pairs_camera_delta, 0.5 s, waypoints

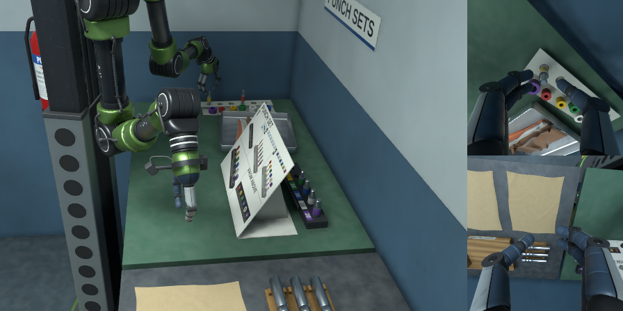R -106 119 1061, -5 85 52, -29 -51 81, 34, tips 0 -26 146, 12 25 147, -12 25 147. L -112 -306 2185, -5 85 52, 73 -33 60, 36, tips 0 27 145, 12 -26 146, -12 -26 147. Base. Camera 1798, 4 -85 -52

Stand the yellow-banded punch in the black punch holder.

R: position x=+0 y=+0 z=+0 grip=+1 thumb thumb_x=+0 thumb_y=+0 thumb_z=+0 index index_x=+0 index_y=+0 index_z=+0 middle middle_x=+0 middle_y=+0 middle_z=+0 | L: position x=-1 y=+22 z=+14 rotation rx=-0.4 ry=+0.1 rz=-0.2 thumb thumb_x=+0 thumb_y=+0 thumb_z=+0 index index_x=+0 index_y=+0 index_z=+0 middle middle_x=+0 middle_y=+0 middle_z=+0 | base forward=+0 left=+0 turn_left=+0.0
